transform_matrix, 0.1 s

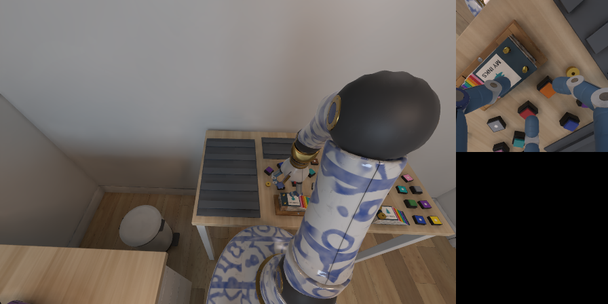R 380 -64 95, 0 0 -100, 95 31 0, 55, tips 0 -36 147, 30 17 147, -31 18 147. Base. Camera 16 153 743, 62 1 -78, 2 -100 0
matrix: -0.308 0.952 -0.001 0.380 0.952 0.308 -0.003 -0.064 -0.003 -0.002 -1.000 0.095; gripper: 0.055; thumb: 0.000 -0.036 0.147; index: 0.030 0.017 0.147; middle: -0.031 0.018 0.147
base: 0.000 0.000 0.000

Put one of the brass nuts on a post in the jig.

matrix: -0.437 0.899 0.000 0.390 0.899 0.437 -0.004 -0.052 -0.004 -0.002 -1.000 0.095; gripper: 0.033; thumb: 0.000 -0.023 0.147; index: 0.020 0.011 0.147; middle: -0.020 0.012 0.147
